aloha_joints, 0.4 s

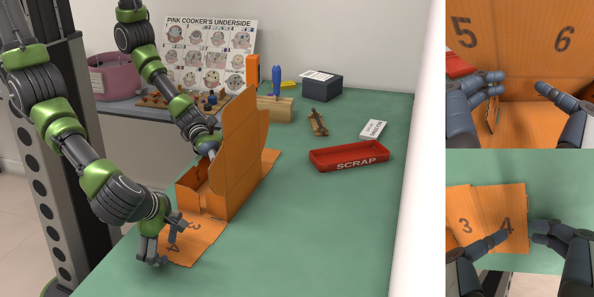R joints 19 15 60 46 -95 62, 504 -263 16, 2 18 -98, 6 -98 -17, 34, tips 0 -26 129, 12 24 131, -12 25 130. L joints -19 -10 69 134 -33 -47, 529 65 91, 99 -3 -13, -3 -100 -1, 44, tips 0 31 129, 12 -30 131, -12 -30 131. Torso joints 763. Base. Camera 1039 -850 696, -47 74 -48, 86 51 -5
[-0.328, -0.181, 1.212, 2.335, -0.571, -0.822, 0.35, 0.000, 0.031, 0.129, 0.012, -0.030, 0.131, -0.012, -0.030, 0.131, 0.339, 0.254, 1.045, 0.801, -1.665, 1.083, 0.27, 0.000, -0.026, 0.129, 0.012, 0.024, 0.131, -0.012, 0.025, 0.130, 0.763, 0.000, 0.000, 0.000]

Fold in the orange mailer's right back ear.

[-0.316, -0.143, 1.097, 2.429, -0.674, -0.945, 0.35, 0.000, 0.031, 0.129, 0.012, -0.029, 0.131, -0.012, -0.032, 0.132, 0.344, 0.282, 0.984, 0.812, -1.664, 1.070, 0.27, 0.000, -0.027, 0.130, 0.012, 0.025, 0.131, -0.012, 0.025, 0.131, 0.762, 0.000, 0.000, 0.000]
